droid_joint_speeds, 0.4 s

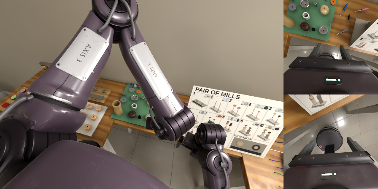R joints -2 1 -29 117 0 -114 29, 371 -58 90, 0 0 -100, 0 -100 0, 110. L joints 115 11 -126 131 -73 -19 51, 387 123 153, 43 21 -88, 43 -90 0, 62. Torso joints 789. Base. Head 33 49. Camera 120 42 677, 54 36 -76, 55 -84 0

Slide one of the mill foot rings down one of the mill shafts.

[0.00, 0.00, 0.00, 0.00, 0.00, 0.00, 0.00, 0.00, -0.10, 0.28, -0.28, -0.15, 0.29, -0.27, -0.54, 0.43, 0.000, 0.000, 0.000, 0.000, 0.00, 0.00]
